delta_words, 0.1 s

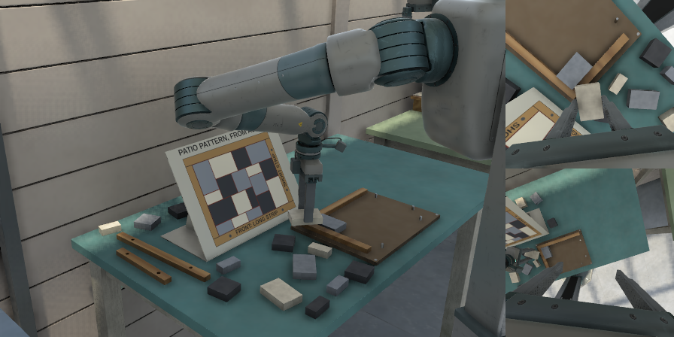R 496 269 1554, 0 100 0, 94 0 35, 128. L 151 667 1327, 0 100 0, 14 0 -99, 57. Base. Camera 1628, 0 38 93, 100 -1 0

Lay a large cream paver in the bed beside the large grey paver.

R right 0 L right 36 up 1 away 28 ccw 12 close 10 B500500500
